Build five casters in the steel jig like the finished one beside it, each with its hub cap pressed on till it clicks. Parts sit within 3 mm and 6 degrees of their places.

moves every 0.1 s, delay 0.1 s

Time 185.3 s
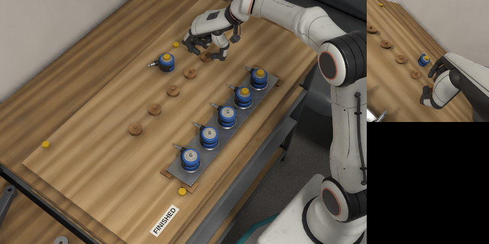C555 R516781519501600499408502540018t524539655i524595657m508562605r486558594l470556585e585683421

R466507544502499501500
R469506540502499501500
R472505535502499502500
R478504528
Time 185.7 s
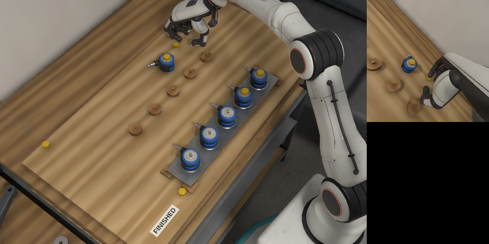C555 R500785538501600499407501538018t524539655i524595657m508562605r486558594l470556585e576699437

R483503522
R488501515501500501500
R493501509
hold
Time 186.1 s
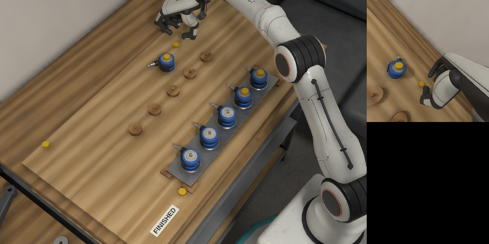C555 R496786544501600499407501537018t524539655i524595657m508562605r486558594l470556585e572709444

R500499501
hold
hold
R500503497
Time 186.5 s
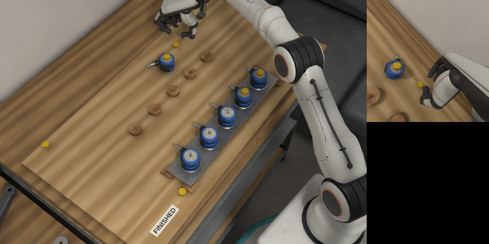C555 R496786544500600500407500537018t524539655i524595657m508562605r486558594l470556585e572709444

R500508495
R499514495
R499518496t500503500i500497500
R500519497t500505500i500495500
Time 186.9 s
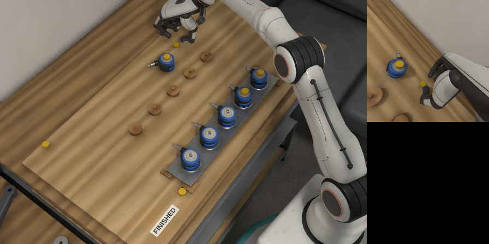C555 R495792543500600500407500537017t524539655i524594657m508562605r486558594l470556585e572709443

R500515498i500495500
R500510499i500495500
R500505499t500502500i501494500
R501502499t500502500
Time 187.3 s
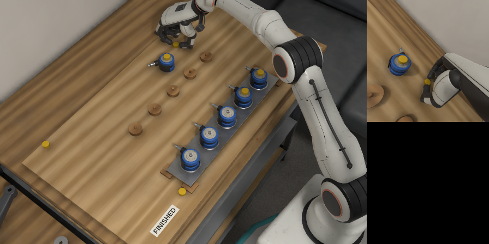C555 R495796543500600500407500538010t524544655i525589657m508562605r486558594l470556585e571710444

R501503499500499500500t500503500i501494500
Rt500503500i500494500
Rt500499500
Rt500500499i500498499m500500499r500500499l500500499
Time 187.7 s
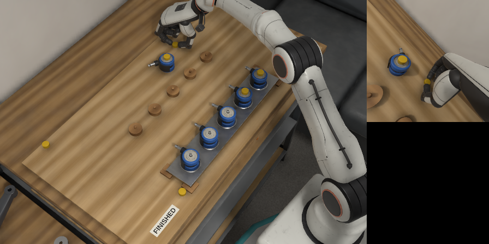C555 R494796543499600500407500537007t524545655i525586657m508562605r486558594l470556585e571710444

Rm500500497r500500497l500500498
Rt500503499i500498499m500500496r499500496l500500497
hold
Rt500502500m500500498l501501498
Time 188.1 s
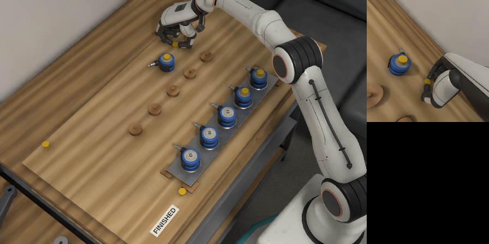C555 R495797543500600500407500537006t524546654i525586656m509562601r486557590l470556581e571710444

Rr500501499
R502501498m500500499
R503496497
R504490495
R505478490
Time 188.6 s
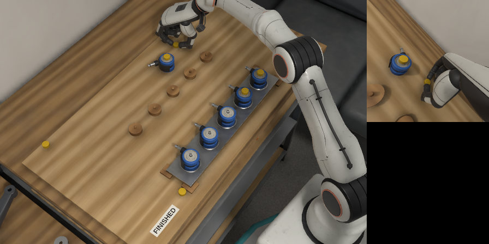C555 R496795542500600500407500537006t524546655i525585657m509562600r486558589l470557581e572708443

R509470482
R516473468500499500500
R522481456500498500500
R526487449
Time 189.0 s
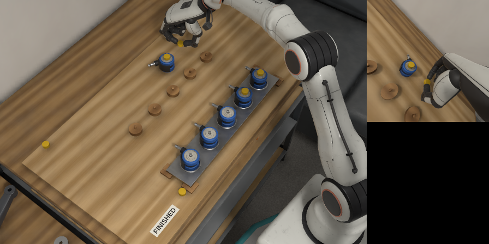C555 R502785529499600501407499536006t524546655i525585657m509562600r486558589l470557581e578693431

R528490445499498499500
R528491444
R528491444499498499500
R527491445498498499500
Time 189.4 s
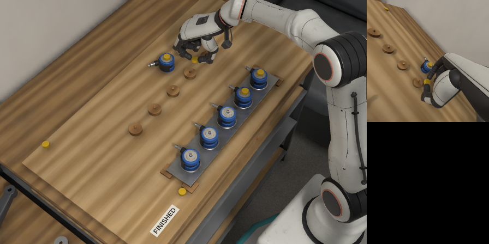C555 R514781505499600502406498534006t524546655i525585657m509562600r486558589l470557581e588677411

R528492444498498499500
R528492445498497499500
R528491446
R525492450498498499500
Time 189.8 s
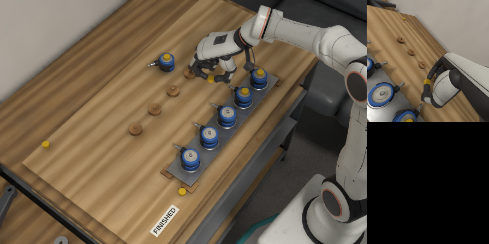C555 R526777481499600502405498531006t524546655i525585657m509562600r486558589l470557581e598669389

R523493455
R519495464498498499500
R515496471
R510497481
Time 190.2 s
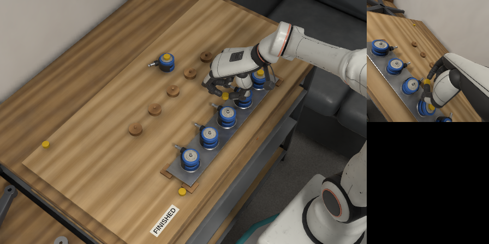C555 R534775464499600501404498529006t524546655i525585657m509562600r486558589l470557581e605668372

R506498489
R503499495
R501499498499499499500
hold
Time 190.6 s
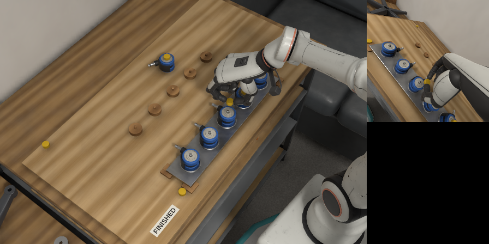C555 R536774461500600500404500529006t524546655i525585657m509562600r486558589l470557581e606668369

hold
hold
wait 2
R500501498
R499503495
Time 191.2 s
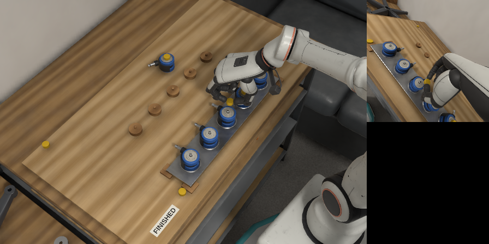C555 R536774461500600500404500529006t524546655i525585657m509562600r486558589l470557581e606668369

R498505493
R498507492
R499509494
R500510497
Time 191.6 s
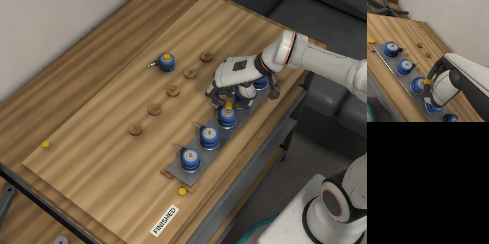C555 R535777458500600500404500529006t524546655i525585657m509562600r486558589l470557581e607668368

R500509499
R500507500
R500505500
hold
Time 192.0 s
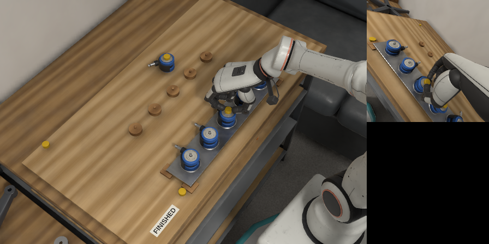C555 R535781457500600500404500529006t524546655i525585657m509562600r486558589l470557581e606668370

R501501499
hold
hold
hold
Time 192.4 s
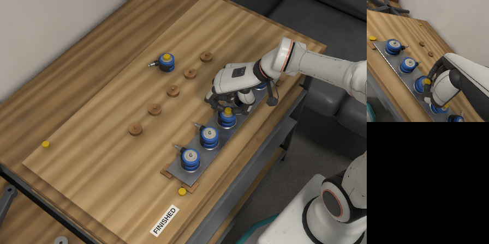C555 R535781457500600500404500529006t524546655i525585657m509562600r486558589l470557581e606668370

Rt500501500i500499500
R500500500500499500500t500499500i500499500
Ri500501500
Rt500498500i500502500
Rt500498500i500503500
Rt500497500i499503500
Rt500494500i499507500m500500502r500500502l500499502
